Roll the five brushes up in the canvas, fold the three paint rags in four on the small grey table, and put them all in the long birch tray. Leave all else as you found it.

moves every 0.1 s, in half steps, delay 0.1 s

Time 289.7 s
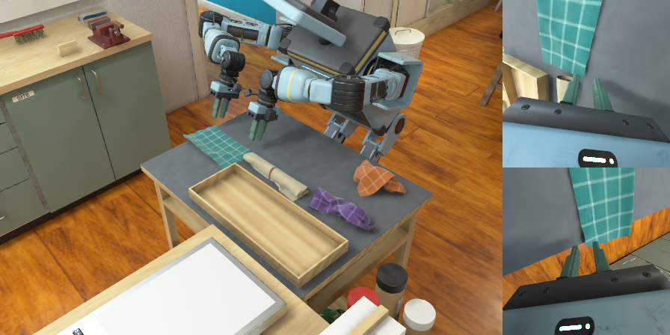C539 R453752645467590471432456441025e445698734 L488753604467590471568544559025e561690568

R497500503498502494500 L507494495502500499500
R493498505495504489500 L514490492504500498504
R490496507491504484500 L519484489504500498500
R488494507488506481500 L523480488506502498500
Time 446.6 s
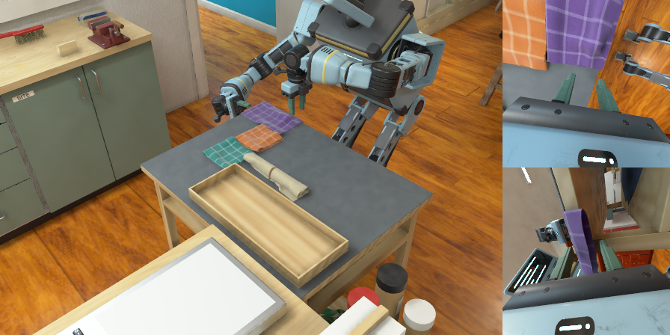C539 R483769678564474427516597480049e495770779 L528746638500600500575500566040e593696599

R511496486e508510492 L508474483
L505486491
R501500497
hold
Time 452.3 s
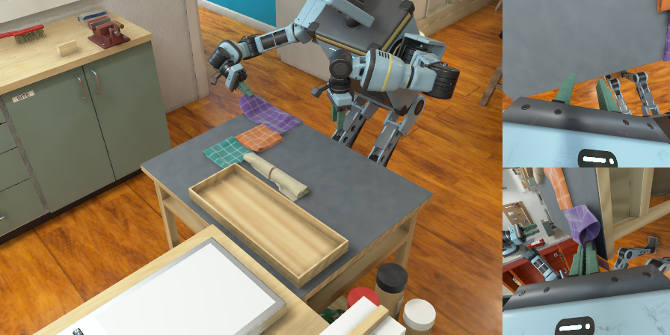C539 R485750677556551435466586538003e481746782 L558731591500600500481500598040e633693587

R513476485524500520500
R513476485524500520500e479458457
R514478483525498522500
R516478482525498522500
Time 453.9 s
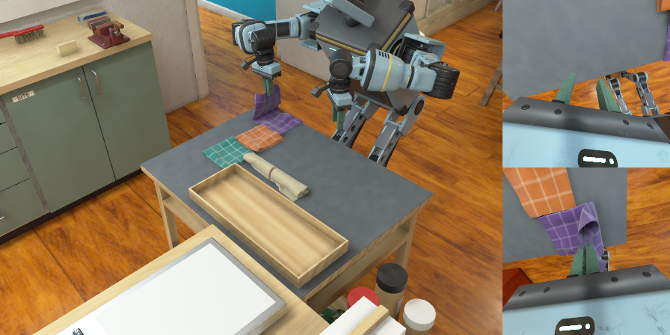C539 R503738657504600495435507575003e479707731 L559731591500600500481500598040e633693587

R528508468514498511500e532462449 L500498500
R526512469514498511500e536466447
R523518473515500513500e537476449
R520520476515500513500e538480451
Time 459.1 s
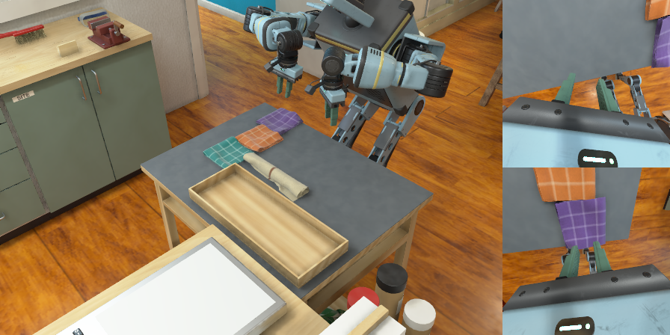C539 R515732649488599508422486561027e492688716 L553731597500600500475500597040e627691588

R459486557496466495500e462498573 L465502544502488499500
R458486560496466495500 L464502546500488500500
R458484560496464495504 L464502546500488500500
R458486560496464495500 L464502546500488500500
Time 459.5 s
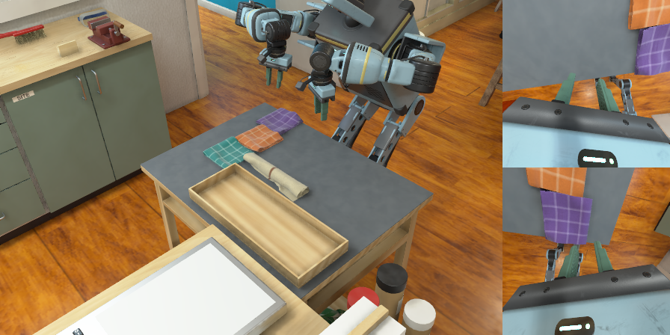C539 R506729661490599502409490540030e483688731 L545732606500600500466500594040e619689590

R458488558496466495500 L463502545500488500500
R460492554497468497500 L465502544500490500500
R464494553497468497503 L465504544500490500500
R467496549497470497500 L465506544500490500500e458488525
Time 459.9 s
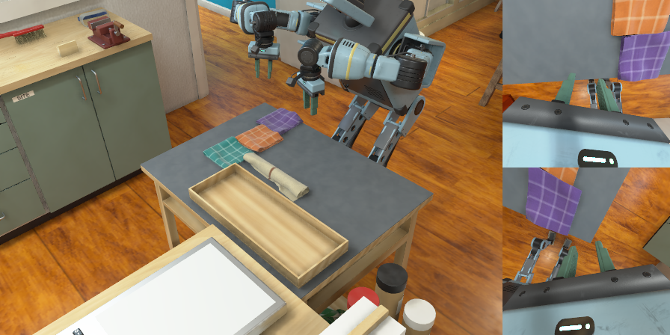C539 R496727674493600496401494515034e478692747 L537732616500600500458500591040e609687594

R466498547497470497500 L463506545498490501500
R466500547497470497500e495512563 L462508547497490499500
R465500550496470495504 L462512547497490499500
R463500551496470495500 L461512550497492499500
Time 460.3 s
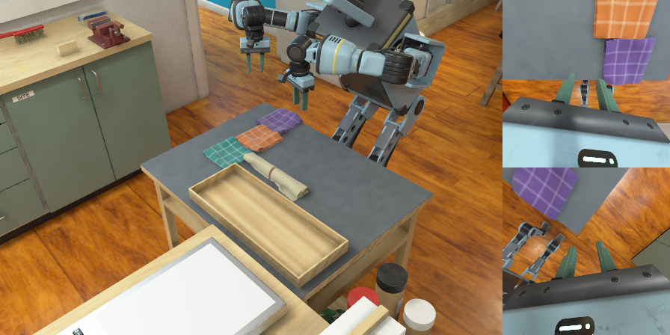C539 R489726684497600492400496492037e475695761 L529734626501600499451501587040e599685600

R463500551497468497500 L459512551497490499500
R465500550497468497500 L457514551499490498500
R464500548497470497504 L459516551499490498500
R464500548497472497500 L461516550498492501500
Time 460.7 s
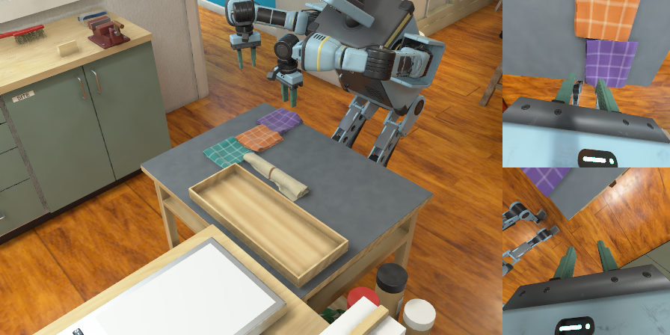C539 R480726697502599489406498466045e475701776 L518737638503600498445504583040e585686610

R466500547497472497500 L460516548498492501500
R469500544497472497500 L462516547497492499500
R472500541497474497503 L465518544497492499500
R474500535497478497500e508504529 L468518538497492499500
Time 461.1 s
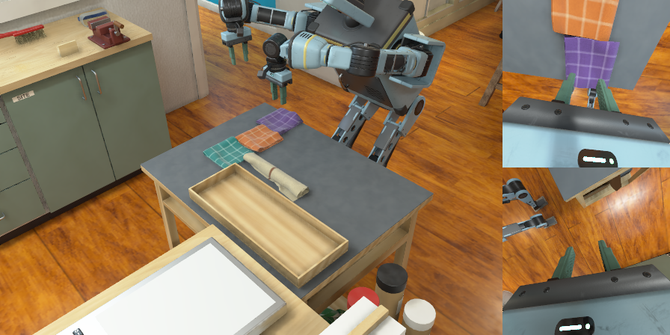C539 R473726705507599487414499449045e476704783 L511740647503600496440505580040e578687617

R477500532497480497500e508498523 L471518534498492501500
R482500528499482498500 L474518531500494500500
R485500522499486498500 L481520526500494500500
R492500512 L487526516497496499500
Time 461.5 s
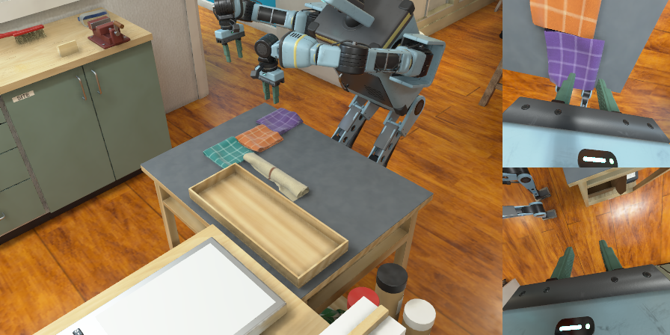C539 R468726712511599487423500436048e478704788 L504744654504600495436506576040e571690625

R497500503500498500503 L494532507
L497536503
L498538501499500498500
L499534503
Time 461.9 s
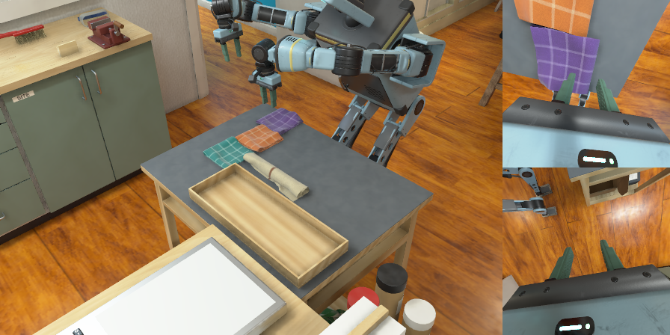C539 R467726714512598487425500434051e478705789 L502750657505600494434508575040e569693627

L499526503
L499514503
hold
L500500500
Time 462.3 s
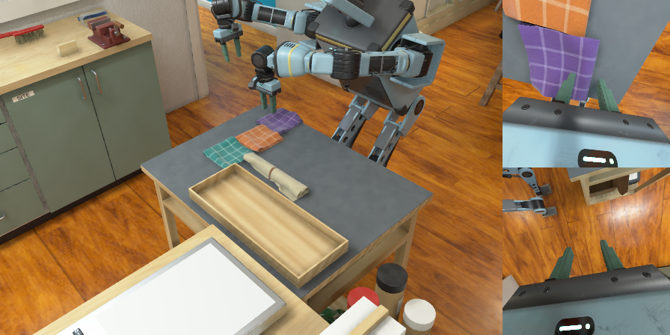C539 R467726714512598487425500434051e478705789 L502756657506600494434509575040e567696628

hold
hold
L499504498
L499510498500498500500
L499514498
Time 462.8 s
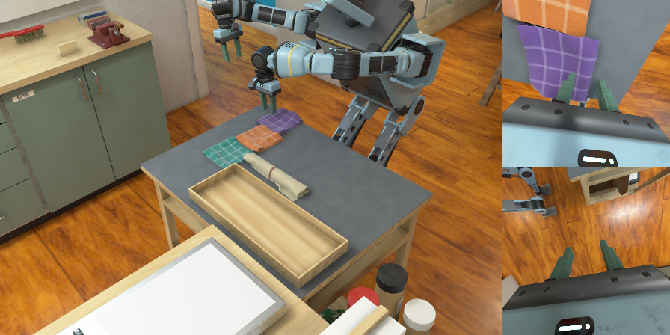C539 R467726714512598487425500434051e478705789 L502757657506600494434509575040e567696628

L502516499500496500500
L502516499
L500516500500496500500
L500514500
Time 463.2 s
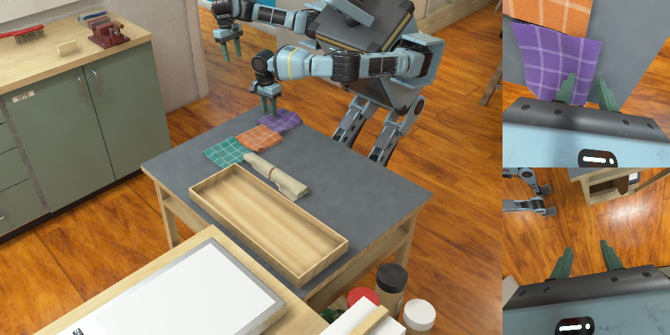C539 R467726714512598487425500434051e478705789 L502760657506600494432509573040e567698627

L500512500500498500500
hold
L500502500
hold
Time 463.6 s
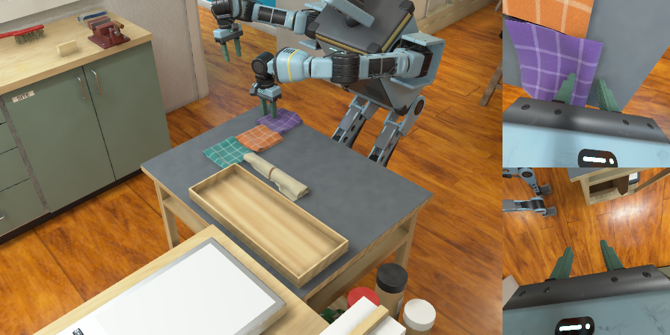C539 R467726714512598487425500434051e478705789 L502762657506600494431509572040e567699627

hold
L500502500
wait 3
L500502500
hold
hold
L501502497500500500497
L503502497
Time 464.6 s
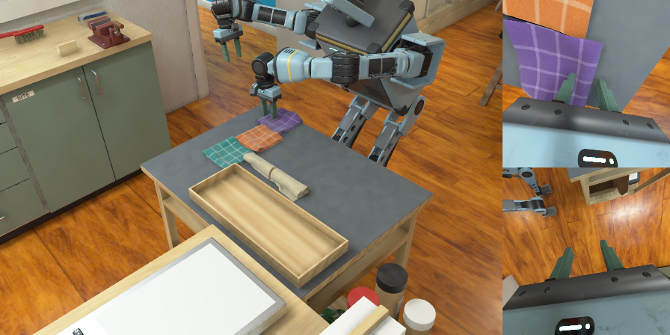C539 R467726714512598487425500434051e478705789 L502762657506600494431509572040e567699627

L505502496
L505502496500500500497
L504502494
L504502494499500498497
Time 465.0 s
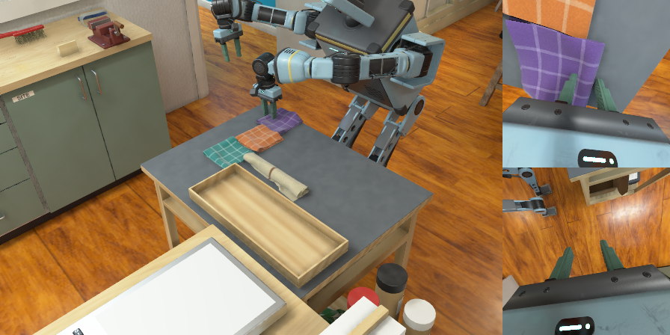C539 R467726714512598487425500434051e478705789 L502762656506600494431508572034e568699626

L504502494
L505502496500500500497
L504502494
L503502497500500500497
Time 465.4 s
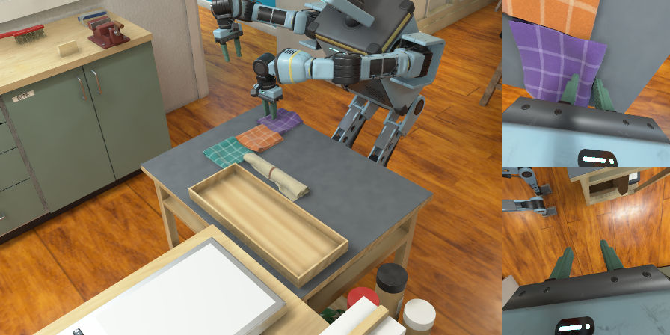C539 R467726714512598487425500434051e478705789 L503763655506600494432509572029e568699625

L503502497
L503502497500500500497
L505502496
L504502494500500500497
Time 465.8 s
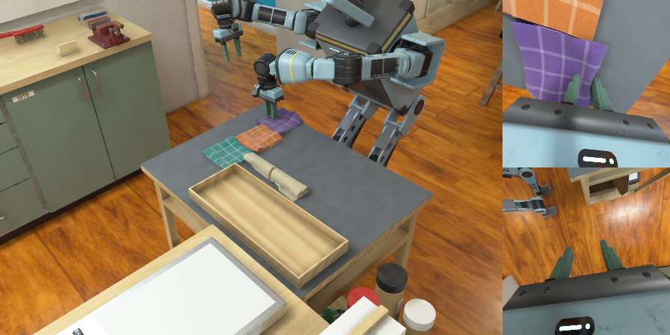C539 R467726714512598487425500434051e478705789 L504762655506600494432508572024e569699624

L502502495
R500500500 L502502495500500500497
L505502496
L505502496500500500497
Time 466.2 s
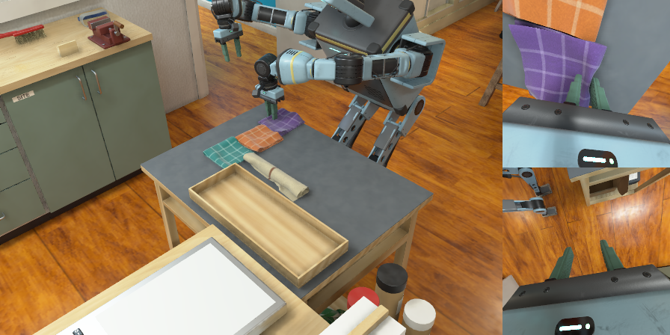C539 R467726714512598487425500434051e478705789 L505762654506600494432508572018e569699623

hold
L499504498500500500497
hold
L500504500500500500497
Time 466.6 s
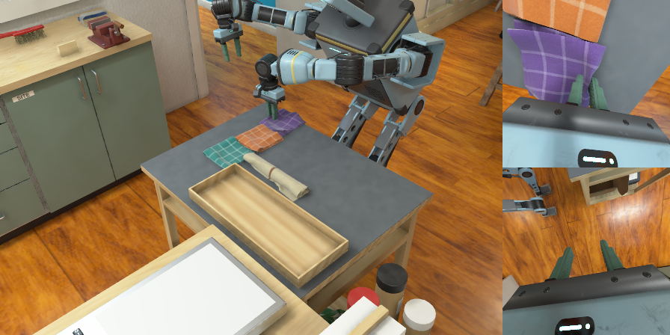C539 R467726714512598487425500434051e478705789 L505762653506600494432508572014e570698623

hold
L502504499500500500497
hold
L499504498500500500497
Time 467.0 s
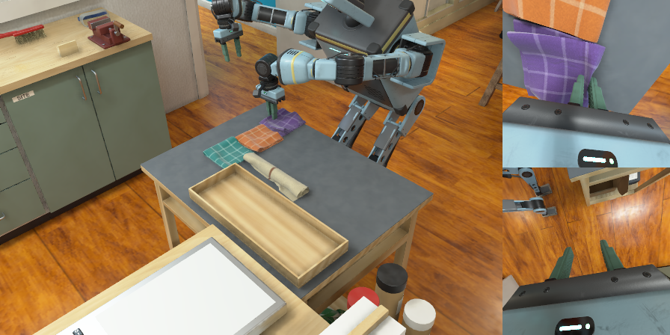C539 R467726714512598487425500434051e478705789 L505762653506600494431508572010e570698623

hold
hold
L502504499
hold
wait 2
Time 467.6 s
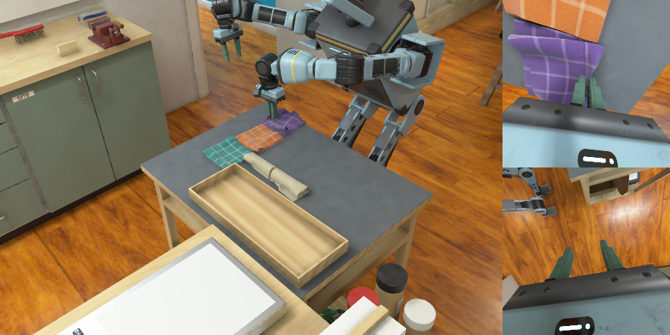C539 R467726714512598487425500434051e478705789 L505762653506600494431508572007e570698623

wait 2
L502500499
L502496499
L502490499
L504486498500500500497
L504484498e503484501
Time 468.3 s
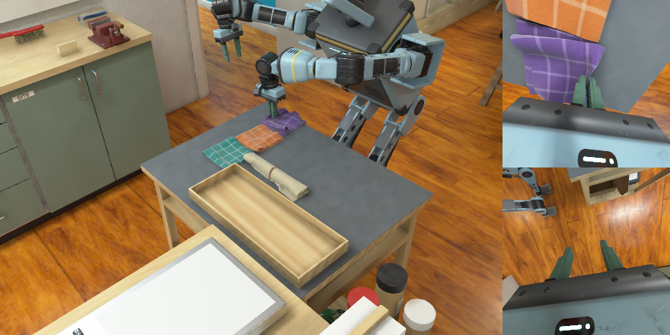C539 R467726714512598487425500434051e478705789 L505760653506600494431508572005e570697622

L504482498
L503478497499500498500
L507476495
L507474495497500497507
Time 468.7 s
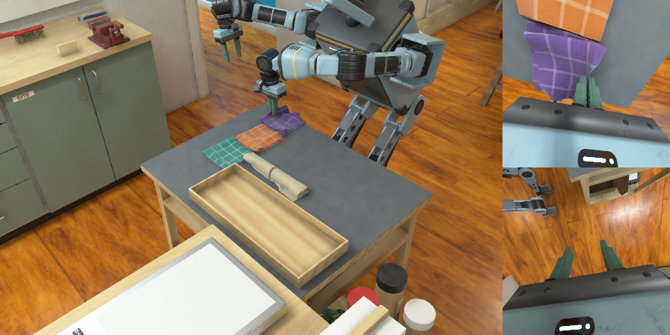C539 R467726714512598487425500434051e478705789 L506756653506600494431509572003e572694622

L508472492
L508474492497500497500
L508476492497500497500
L506480493497500497500
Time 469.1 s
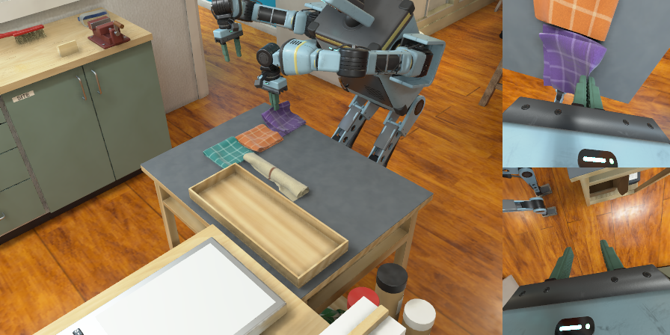C539 R467726714512598487425500434051e478705789 L508750651508599491432512572003e573691622

L505484496
L504490498499500498500
hold
hold
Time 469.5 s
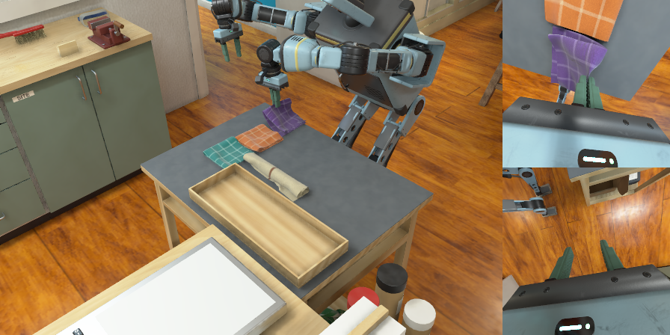C539 R467726714512598487425500434051e478705789 L509747650509599490432513572003e573689623

hold
hold
R499504498500504496500 L497504503501500502500
R501510497500510489497 L492508508504500505500
R500514496499512483500 L488512512507500506500
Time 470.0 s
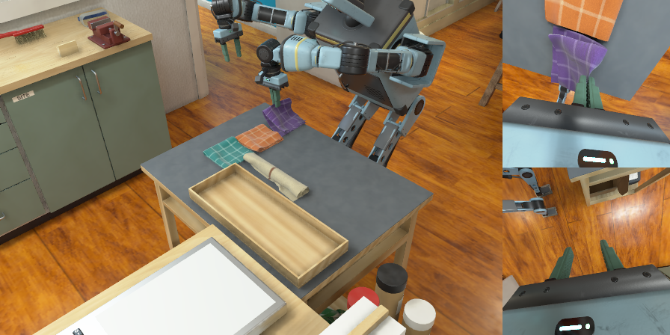C539 R467727714514598487424502436050e478705789 L509748651509599491432513572003e573690622

R500516496500514480500 L487512515509500507500
R499518494501516478500 L486512517510500509500
R499520492500518476500 L486514517511500510500
R499522492499518472500 L484514518511502510500
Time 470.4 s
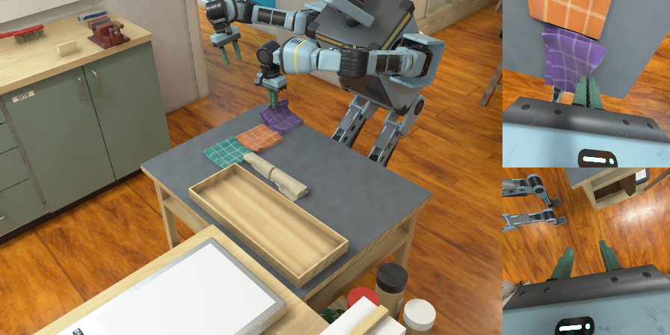C539 R467730713525596485419513443048e477707788 L506750654504600497431505572003e573692622

R499522492501520471500 L484512518508502509500
R499522492500522470500 L484510518508500509500
R500524491500522470500 L486510517510500509500
R500524491502522469500 L485510515509500507500
